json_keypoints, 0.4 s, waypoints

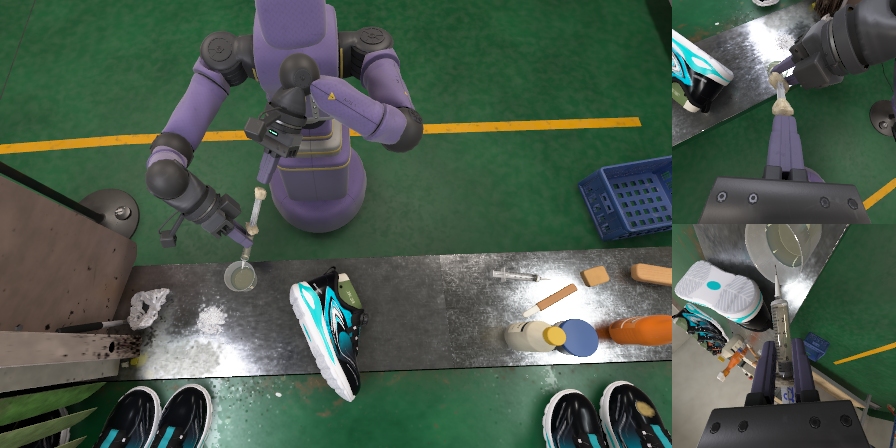R 495 -107 124, 35 53 -77, -76 -32 -56, 15. L 408 -53 212, 64 -41 -64, -56 -82 -4, 0. Camera 692 66 776, -32 0 -95, 4 100 -1
{"right": {"points": [453.0, -170.0, 216.7, 508.5, -101.5, 133.5, 482.0, -112.5, 114.0]}, "left": {"points": [330.8, -3.9, 289.4, 402.4, -61.6, 211.8, 413.7, -45.1, 212.5]}}

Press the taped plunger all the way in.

{"right": {"points": [452.9, -170.1, 216.7, 502.9, -103.9, 129.4, 487.6, -110.3, 118.1]}, "left": {"points": [341.6, -7.9, 279.7, 413.3, -65.6, 202.0, 424.6, -49.1, 202.8]}}
